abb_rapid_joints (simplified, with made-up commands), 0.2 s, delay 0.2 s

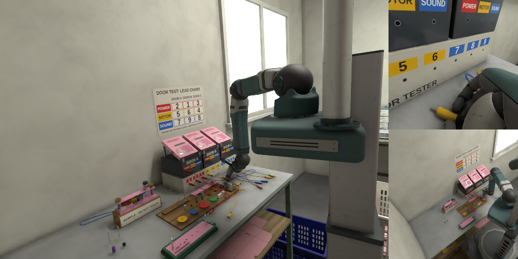R joints 39 85 97 -50 47, 498 -308 -3, 53 14 -84, 27 -96 1, 10, tips 17 29 106, 17 65 108, 6 44 74. Torso joints 824. Camera -76 733 527, 58 -79 -18, -81 -57 -10
MoveAbsJ [38.8,85.2,96.6,-50.2,47.0], v10, fine, tool0;
g_MoveTo 9.8;
Set_thumb [17.4,29.2,106.2];
Set_index [17.5,64.6,108.0];
Set_middle [6.4,43.5,73.9];
Set_torso [823.6];

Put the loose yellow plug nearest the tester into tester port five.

MoveAbsJ [38.6,85.6,96.2,-50.6,47.9], v10, fine, tool0;
g_MoveTo 9.9;
Set_thumb [17.2,29.4,106.1];
Set_index [17.4,64.3,108.1];
Set_middle [6.4,43.6,74.1];
